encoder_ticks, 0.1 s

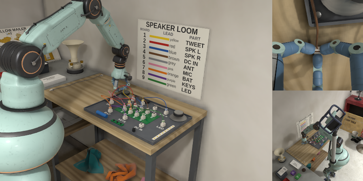R joints -9 54 81 6 39 -141, 573 110 1, 1 8 -100, -81 58 4, 9, tips 0 -14 132, 10 7 132, -10 6 130. Torso joints 306. Base. Camera -412 -900 603, 69 61 -39, 67 -74 2
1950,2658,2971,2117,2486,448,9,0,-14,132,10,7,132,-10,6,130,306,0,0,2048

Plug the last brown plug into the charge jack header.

1950,2659,2971,2116,2486,449,0,0,-4,126,-3,-2,122,0,1,124,306,0,0,2048
